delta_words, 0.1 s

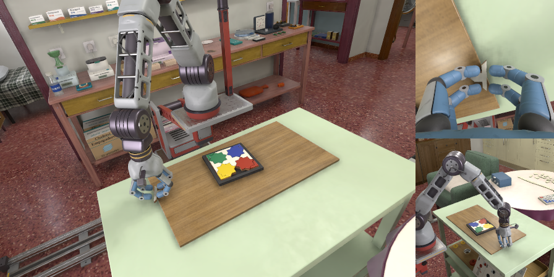R -227 537 509, 0 100 -1, -99 0 -14, 13, tips 18 -15 130, 18 15 130, -18 14 130, -18 -14 130. Base. Camera 557, -7 57 82, 99 12 0

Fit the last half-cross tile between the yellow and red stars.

R down 4 close 4t500501501i500498501m500498501r500502501
